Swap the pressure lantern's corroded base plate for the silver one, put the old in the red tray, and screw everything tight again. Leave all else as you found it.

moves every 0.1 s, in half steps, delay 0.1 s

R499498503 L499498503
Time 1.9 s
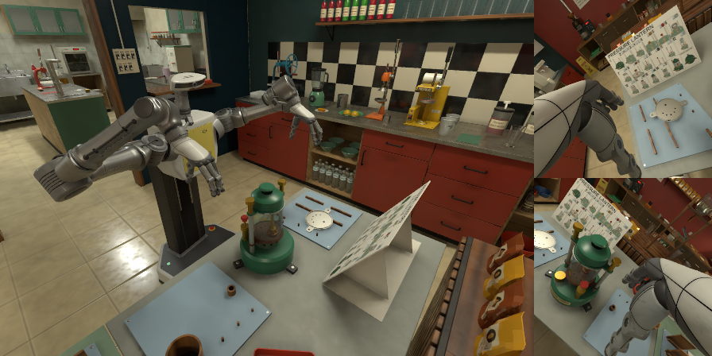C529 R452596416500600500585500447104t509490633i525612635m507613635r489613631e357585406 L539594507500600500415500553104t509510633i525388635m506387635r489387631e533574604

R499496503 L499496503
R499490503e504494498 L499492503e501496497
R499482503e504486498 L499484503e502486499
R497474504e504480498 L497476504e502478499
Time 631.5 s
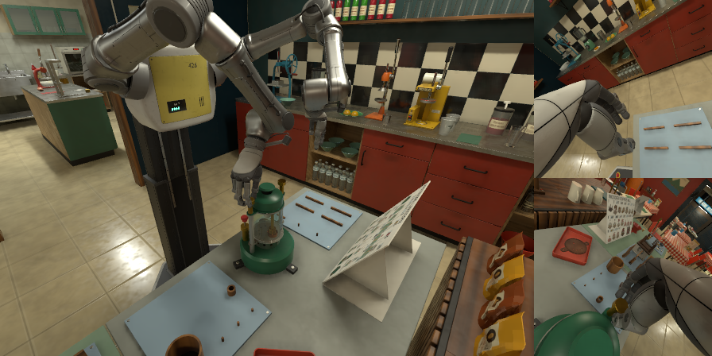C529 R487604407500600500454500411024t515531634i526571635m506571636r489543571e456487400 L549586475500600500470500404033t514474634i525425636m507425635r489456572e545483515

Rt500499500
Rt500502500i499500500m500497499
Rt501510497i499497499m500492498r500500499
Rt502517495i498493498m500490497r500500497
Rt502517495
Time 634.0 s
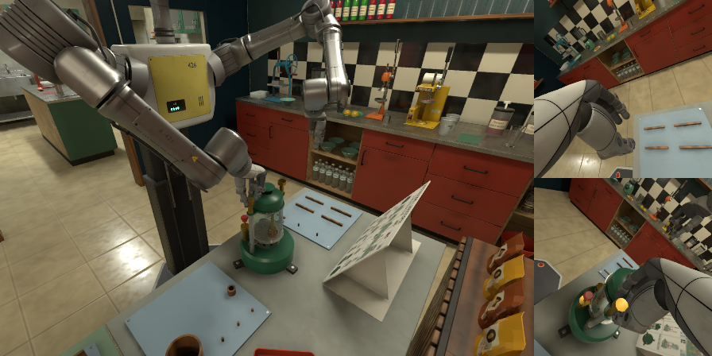C529 R487604407500600500558500582019t516533634i526568635m506568636r489547560e414499363 L548586475500600500470501404033t514474634i525425636m507425635r489456572e545483515

R500496503500604497500t501523493m500489496
R500496503499602498500t501523493
R502496503499602498500t501523492e513512500
R502498503499604498500t501523492e523542497
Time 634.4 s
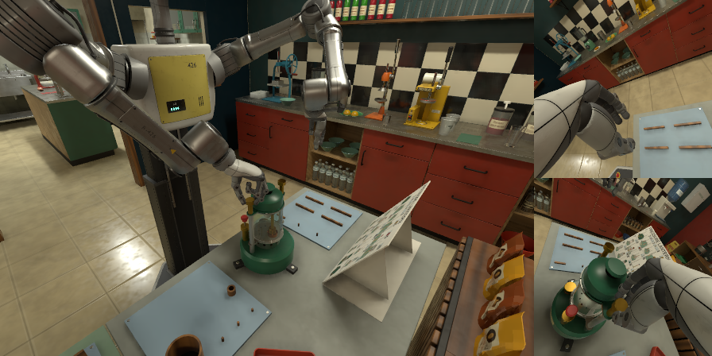C529 R487604407500600501599500516019t516533634i526568635m506568636r489547560e410495362 L548586475500600501470501404033t514474634i525425636m507425635r489456572e545483515

R500498503499604498500t501524492
R500498503498602501500t501523492
R501498502498604501500t501523492m500489495e588522536
R501498504497604500500t501523492e595516545
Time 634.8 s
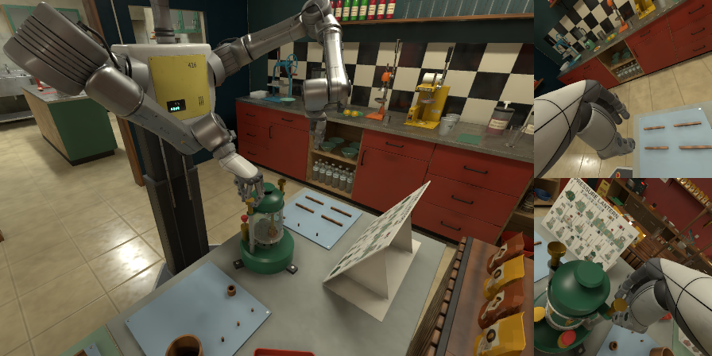C529 R487604407500600501580501440019t516533634i526569635m506566635r489547560e417503363 L549586475500600501470501404033t514474634i525425636m507425635r489456572e545483515

R503498508497604500500t501523492i498489496m500494497
R509498508498604501500t502523492m500495497e582522548
R511498507498592501500t502523492e566518543
R510498507498552501500t502523492m500497499
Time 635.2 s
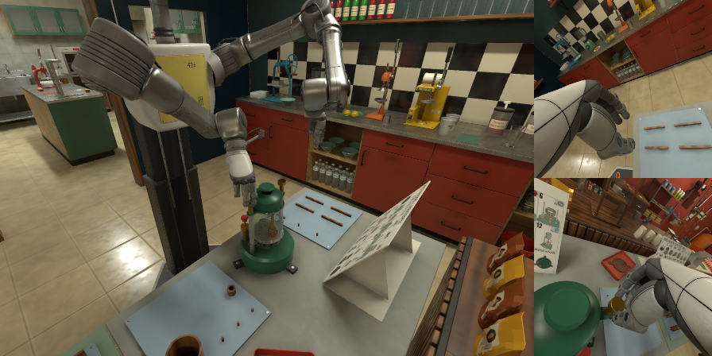C529 R485604407501600501515501401016t516533634i526569635m506560632r489547560e434508371 L548586475500600500470501405033t514474634i525425636m507425635r489456572e545483515

Rt502523492m500497499
Rt502522492
R512498503499500498500t502522493
Rt502522493
